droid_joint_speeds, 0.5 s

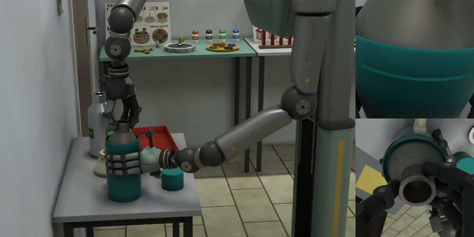R joints 91 0 -118 68 -64 11 -52, 571 10 237, 0 0 -100, -85 -53 0, 37, tips 0 -25 144, 23 17 144, 0 30 147, -23 19 145. L joints -1 0 -12 66 -25 18 80, 582 2 126, 81 -58 -9, -59 -81 -1, 92, tips 0 56 146, 23 -54 147, 0 -54 147, -23 -55 147. Torso joints 896. Base. Camera 838 1660 801, -25 -92 -31, -96 26 -2

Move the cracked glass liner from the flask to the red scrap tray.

[0.21, 0.08, 0.13, 0.17, -0.17, 0.09, 0.05, 0.83, 0.000, 0.002, 0.000, 0.000, -0.003, 0.001, 0.000, -0.006, -0.001, 0.000, -0.006, 0.000, 0.00, 0.00, 0.00, 0.00, 0.00, 0.00, 0.00, 0.39, 0.000, 0.000, 0.000, 0.000, 0.000, 0.000, 0.000, 0.000, 0.000, 0.000, 0.000, 0.000, 0.000, 0.000, 0.000, 0.000]
